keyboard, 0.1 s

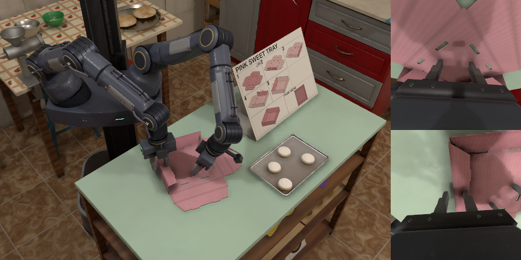R -116 1020 888, 0 100 0, 92 0 38, 34. L 14 1046 908, -42 89 17, -38 0 -93, 60. Base. Camera 1064, 0 69 72, 100 -1 0

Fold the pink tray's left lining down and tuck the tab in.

R> f2
